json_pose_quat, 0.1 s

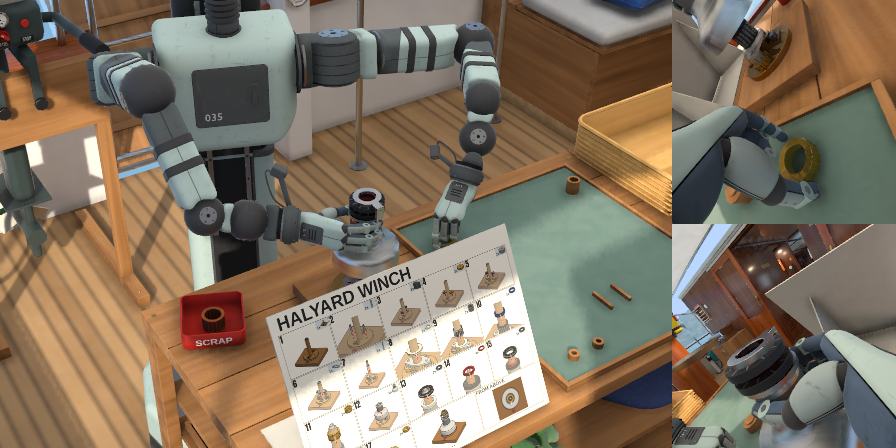R 499 185 189, -38 92 -13, 92 38 1, 44, tips 12 11 104, 17 67 105, 3 68 105, -11 69 102. L 374 370 27, 0 -1 -100, -77 64 -1, 37, tips 13 -5 105, 12 -73 106, 5 -37 62, -8 -34 55. Base. Camera 1838 -141 1172, -79 16 -59, 20 98 0
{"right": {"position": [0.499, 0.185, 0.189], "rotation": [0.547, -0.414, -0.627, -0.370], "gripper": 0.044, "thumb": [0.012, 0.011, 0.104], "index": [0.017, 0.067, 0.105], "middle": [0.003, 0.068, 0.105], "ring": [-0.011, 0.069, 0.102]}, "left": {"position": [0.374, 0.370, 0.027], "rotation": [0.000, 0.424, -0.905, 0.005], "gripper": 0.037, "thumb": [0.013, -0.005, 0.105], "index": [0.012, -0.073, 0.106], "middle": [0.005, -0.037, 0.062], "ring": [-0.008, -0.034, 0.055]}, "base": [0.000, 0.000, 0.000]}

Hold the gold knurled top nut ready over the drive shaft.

{"right": {"position": [0.499, 0.184, 0.190], "gripper": 0.029, "thumb": [0.016, 0.049, 0.092], "index": [0.017, 0.045, 0.100], "middle": [0.004, 0.055, 0.102], "ring": [-0.010, 0.063, 0.102]}, "left": {"position": [0.373, 0.369, 0.027], "gripper": 0.033, "thumb": [0.013, -0.010, 0.105], "index": [0.012, -0.070, 0.106], "middle": [0.005, -0.037, 0.061]}}
